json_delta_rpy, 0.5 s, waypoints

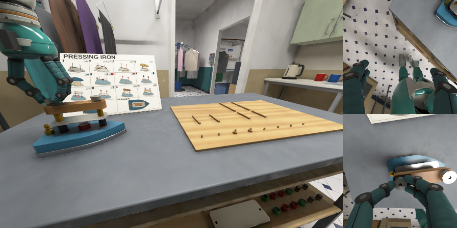R 585 -102 140, 4 1 -100, -60 -80 -3, 17, tips 0 -18 145, 12 17 146, -12 17 146. L 339 155 307, 0 0 -100, 0 -100 0, 126, tips 0 75 145, 12 -74 147, -12 -74 147. Base. Head -52 23. Camera 165 -72 214, 57 -72 -39, -78 -62 0

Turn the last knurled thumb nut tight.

{"right": {"position": {"x": -1.9, "y": -1.5, "z": -0.1}, "rotation": {"roll": 2.0, "pitch": 2.0, "yaw": -60.2}, "grip": 0.02, "thumb": {"thumb_x": 0.0, "thumb_y": 13.0, "thumb_z": -5.0}, "index": {"index_x": 0.0, "index_y": -8.7, "index_z": -2.9}, "middle": {"middle_x": 0.0, "middle_y": -6.5, "middle_z": -1.9}}, "left": {"position": {"x": -0.6, "y": -0.1, "z": 0.3}}, "base": {"forward": -0.1, "left": 0.0, "turn_left": 0.0}, "head": {"pan": 0.1, "tilt": 0.0}}
